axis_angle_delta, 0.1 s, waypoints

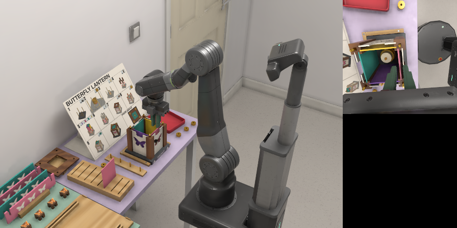R 425 -114 174, 0 0 -100, -100 2 0, 13. Base. Camera -444 1200 1378, 42 -69 -59, -85 -52 1

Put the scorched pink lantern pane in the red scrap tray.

position: 0.0 0.0 -1.0; rotation: 0.20 -0.65 0.74 0.5
base: 0.1 0.1 0.0
